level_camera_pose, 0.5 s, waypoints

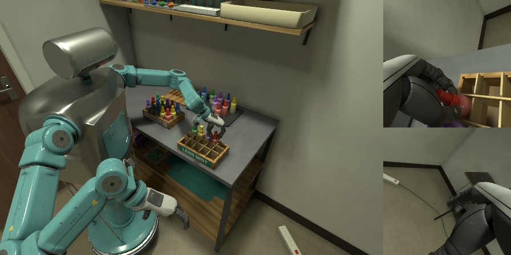R -70 565 285, 0 100 0, 99 0 -14, 96, tips 15 -12 123, 21 106 124, 4 106 125. L 126 653 752, 2 100 -1, -99 2 -10, 15, tips 15 -32 124, 24 -62 125, 7 -62 125. Base. Camera 752, 1 62 78, 100 -1 0
R483641321500600500599500486096t500500500i500500500m500500500 L531663438502600499401502490015t500500500i500500500m500500500 B500500500

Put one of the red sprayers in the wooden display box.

L531665438502600499401502490001t501495499i500503499m500503499
